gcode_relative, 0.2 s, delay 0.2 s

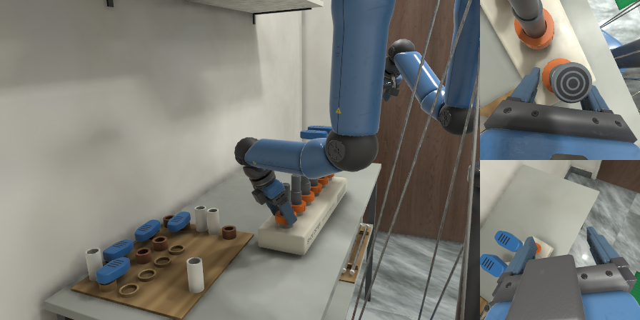R 488 -397 370, 65 -29 -71, -40 -91 0, 94. L 380 134 100, -7 -45 -89, -99 15 0, 70. Base. Camera -384 793 542, 80 -54 -27, -57 -82 -5

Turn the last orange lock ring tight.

T2 G91 G1 X-3.0 Y-0.7 Z0.0 A0.1 B0.1 C20.1 S69.8
